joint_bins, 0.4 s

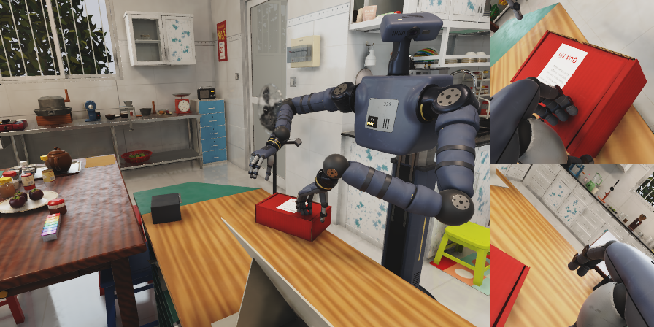R joints 46 76 -72 127 13 -33 65, 493 -238 893, 35 14 -93, 86 35 37, 77, tips 15 0 124, 23 93 126, 7 93 125, -10 40 66, -21 39 59. L joints 36 27 -46 105 66 -81 -37, 440 41 830, 0 4 -100, 0 100 4, 52, tips 15 -13 125, 21 -79 125, 4 -80 125, -12 -81 122, -27 -83 109. Torso joints 679. Base. Camera 1054 769 1299, -42 -86 -29, -89 45 -3

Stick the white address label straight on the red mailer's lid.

128 127 128 127 129 128 127 207 128 128 128 128 128 128 128 128 128 128 128 128 128 128 128 131 125 128 118 130 129 122 139 128 128 128 128 127 128 128 128 128 128 128 128 128 128 128 128 128 128 128
